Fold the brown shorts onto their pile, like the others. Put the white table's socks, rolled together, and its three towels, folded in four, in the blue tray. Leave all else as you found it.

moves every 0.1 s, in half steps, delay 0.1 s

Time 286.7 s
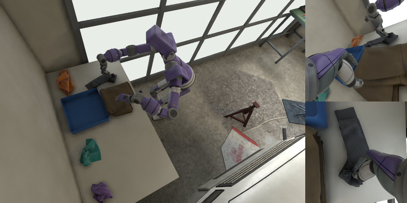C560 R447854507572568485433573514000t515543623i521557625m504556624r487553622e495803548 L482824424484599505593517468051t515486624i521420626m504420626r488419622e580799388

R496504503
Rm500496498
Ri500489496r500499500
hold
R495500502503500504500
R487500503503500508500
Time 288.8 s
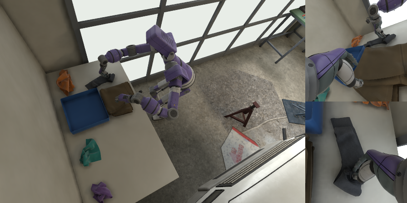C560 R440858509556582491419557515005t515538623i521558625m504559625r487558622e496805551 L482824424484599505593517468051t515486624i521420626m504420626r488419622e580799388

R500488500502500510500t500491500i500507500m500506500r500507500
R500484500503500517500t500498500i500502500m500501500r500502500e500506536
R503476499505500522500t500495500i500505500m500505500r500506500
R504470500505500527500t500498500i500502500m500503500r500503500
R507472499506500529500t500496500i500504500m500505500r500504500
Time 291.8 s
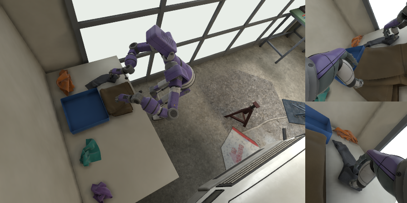C560 R457854505476597504405476518044t515517624i521576626m504576625r487577622e503820573 L482824424484599505593517468051t515486624i521420626m504420626r488419622e580799388

R501528498497504483500
R500528500498502490500
R500522500498500495500
R499514502
R500508500
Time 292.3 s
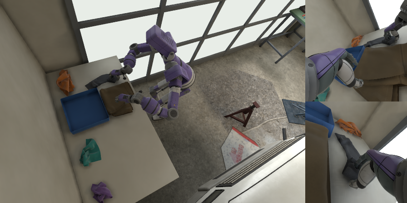C560 R457860504487599502403487520047t515516624i521578626m504578625r487578622e504822572 L482824424484599505593517468051t515486624i521420626m504420626r488419622e580799388

hold
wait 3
R500502500501500498500
hold
R498502499
hold
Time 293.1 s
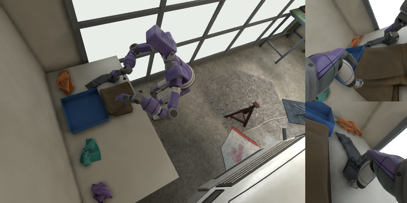C560 R457861504488599503403487520048t515516624i521578626m504578625r487578622e504822572 L482824424484599505593517468051t515486624i521420626m504420626r488419622e580799388

R500502500
R499502502t500503500i500498500m500499500r500495500
R497504501t501509499i500495499m500497499r500494500
R495504502t500504500i500495500m500495500r500497500
R496502500502500501500t500505500m500498500r500497500
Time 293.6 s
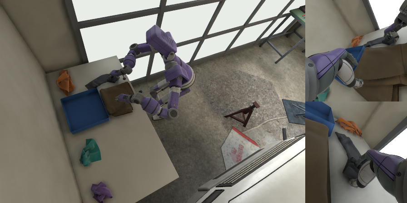C560 R457861504488599503403487520040t515521624i521575625m504576625r487574622e504822572 L482824424484599505593517468051t515486624i521420626m504420626r488419622e580799388

R497502501501500503500t501511498i500493499m500497500r500497500
R497502501t501519496i500489498m500494499r500496500
R495502502499500502500t501517496i500489498m500494499r500496500
R495502502501500503500t501511497i499491498m500494499r500495500
R496502500501500503500t500507499i499493499m500495500r500495500
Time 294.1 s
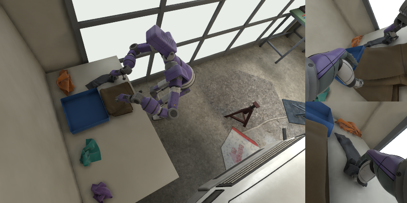C560 R455861505486599503403485520012t516539620i521564624m504569624r487569622e504822572 L482824424484599505593517468051t515486624i521420626m504420626r488419622e580799388

R497502501501500503500t500505499i500494499m500495500r500495500
R497502501500500504500t500506499i500494499m500496500r500496500
R495504502502500505500t501507497i500493498m500495499r500496500
R496504500502500505500t501508497i500493498m500495499
R496502500502500505500i500492498r500497500
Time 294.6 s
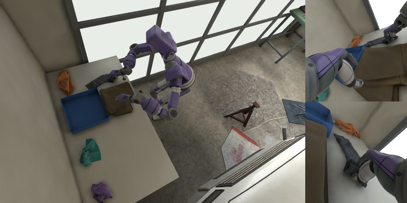C560 R454861505482598504404481520007t516541621i521561624m504564624r487562622e504822572 L482824424484599505593517468051t515486624i521420626m504420626r488419622e580799388

R497502501501500507500
R496502503501500507500t501508497m500496499
R495504502501500507500t501509497i499492498r500498500
R495504502501500507500
R497502501503500508500i499491497m501496499
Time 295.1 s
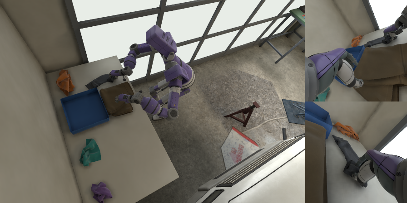C560 R453861505476597505405475520006t516540621i521561625m504562624r487560622e504823572 L482824424484599505593517468051t515486624i521420626m504420626r488419622e580799388

R497502501503500508500t501510497
R497502501501500507500
Rm500496499r501499500
hold
R498502499t501510496i500490497r500498499
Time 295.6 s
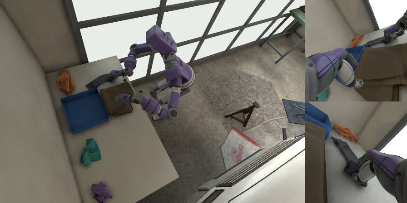C560 R452861506471595506407470520006t516541622i520561625m504562625r488559622e505824572 L482824424484599505593517468051t515486624i521420626m504420626r488419622e580799388

Rm500495498
Rt501511496
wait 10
R503494504499500493500
R507486508497498487500
R511478514496498480500
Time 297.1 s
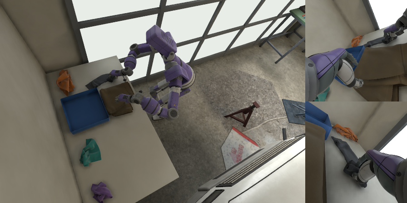C560 R453860506474596506406473520005t516541622i521561625m504561624r487558621e505823572 L482824424484599505593517468051t515486624i521420626m504420626r488419622e580799388

R514474516495498475500
R514472516495496473500
R513476515495496473500
R511480514494496472500i499490497
R509482513494496471500r500499500
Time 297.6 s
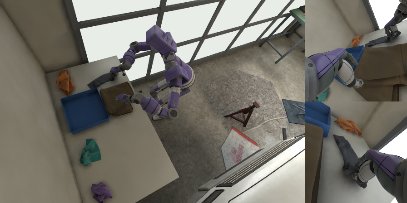C560 R457854510495600501402495518006t516540622i521560625m504561624r487558621e504820577 L482824424484599505593517468051t515486624i521420626m504420626r488419622e580799388

R505486512496496471500m500495499
R500490509496496471500i500490497e492482503
R494492508496496471500t501513496r500499500e489480499
R488492507495496473500t501514495i500490497r501498500
R482494509497494474500m500495498
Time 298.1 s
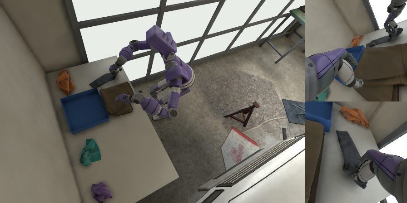C560 R458851512521598497403521514006t516539623i521559625m504560625r487557622e502816578 L482824424484599505593517468051t515486624i521420626m504420626r488419622e580799388

R478494509497494474500t501515494i499489496
R476496508496494471500
R476498508496496471500r500499500
R473502509498494472500
R473506509500492473500
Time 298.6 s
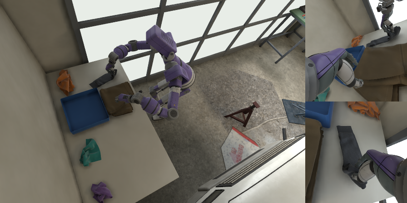C560 R454850514545589496411545508005t516539623i520559625m504559624r488556622e499812574 L482824424484599505593517468051t515486624i521420626m504420626r488419622e580799388

R473510509500492473500
R471516508498494472500
R472524506497494474500
R472526506499494475500
R477522506501494480500
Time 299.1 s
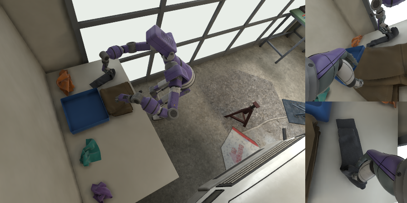C560 R447854516566575498425566501005t517539623i520559625m504559624r488556622e496806562 L482824424484599505593517468051t515486624i521420626m504420626r488419622e580799388

R484514505501496489500
R494508504500498496500
hold
hold
hold
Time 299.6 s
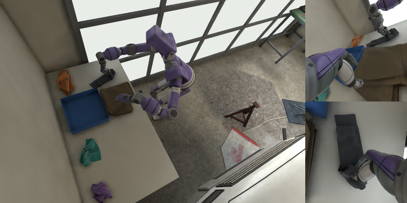C560 R445856517572569500431572499005t517539623i520559625m504559624r488556622e494800550 L482824424484599505593517468051t515486624i521420626m504420626r488419622e580799388

hold
hold
R497500496502494501500
R496500494501486503500
R495498488500478504500
R495498488500472504500
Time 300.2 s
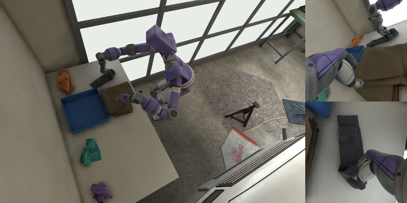C560 R444856517571570505430571495005t517539623i520559625m504559624r488555622e494799548 L482824424484599505593517468051t515486624i521420626m504420626r488419622e580799388

R494498486500472504500
R495500487500472504500
R495500487497472505500
R495502487497470505500
R495504487498470504500e513476451
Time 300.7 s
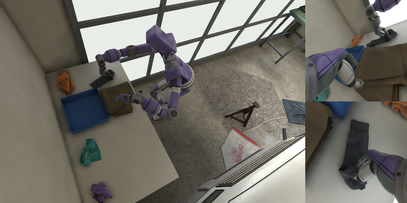C560 R443856514563574523431567474005t517539623i520559625m504559624r488555622e495796539 L482824424484599505593517468051t515486624i521420626m504420626r488419622e580799388

R498506486500472504500e513476442
R498508486500472504500e508496484
R497510487497472505500e501514507
R498512490496478503500e503508499
R499508493496486503500e504498482
